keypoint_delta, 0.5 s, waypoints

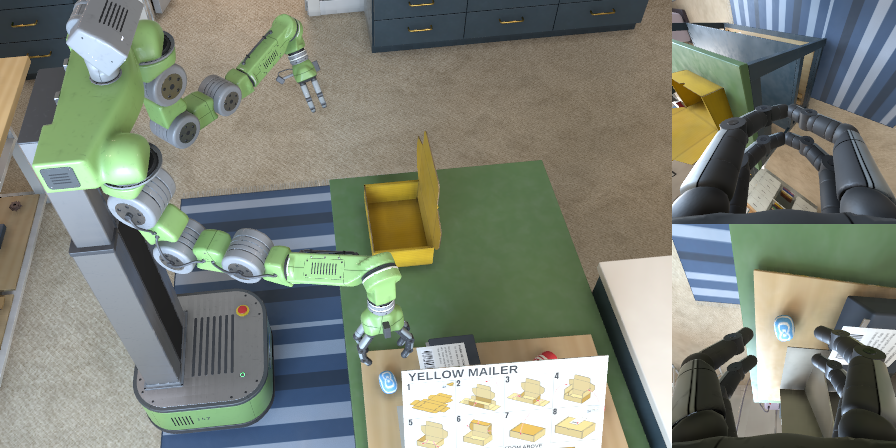R 41 1428 772, 4 98 -20, 98 0 20, 68, tips 19 -42 147, 18 42 147, -18 42 146, -18 -42 147. L -127 1437 1637, 33 82 -47, -11 53 84, 0, tips 18 9 143, 18 -2 143, -18 -3 142, -18 7 143. Base. Camera 2350, -4 78 63, 100 5 0

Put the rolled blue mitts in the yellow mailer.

R502527488497501499505501501t500500500i500500500m500500500r500500500 L500500500498509514502491486t500514502i500482504m500483503r500515503 B500500500
